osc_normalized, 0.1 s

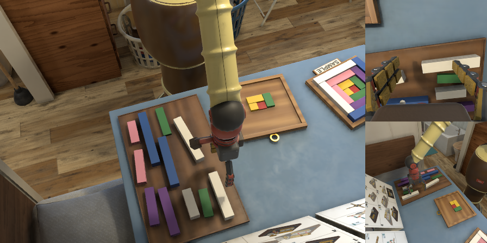R 642 -343 90, -1 1 -100, 89 -46 -1, 104. Camera 966 -683 1046, -46 30 -84, 62 78 -6

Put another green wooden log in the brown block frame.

[0.050, -0.139, -0.028, 0.000, 0.000, 0.000, -0.58]
